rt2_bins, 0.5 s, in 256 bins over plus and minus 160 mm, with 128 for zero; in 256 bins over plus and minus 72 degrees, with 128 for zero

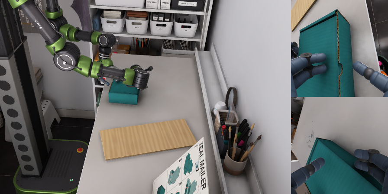R 578 -9 73, 12 64 -76, 48 -71 -52, 54, tips 0 -36 133, 12 35 134, -12 35 134. L 433 -26 54, 44 -50 -75, -80 16 -58, 47, tips 0 33 130, 12 -32 130, -12 -30 130. Base. Camera 608 -1318 923, 0 81 -59, 100 3 5

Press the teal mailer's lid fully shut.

0 128 128 128 128 128 128 146 128 128 128 128 128 128 128 128 129 127 128 124 128 128 128 160 128 128 128 128 128 128 128 127 128 128 128 128
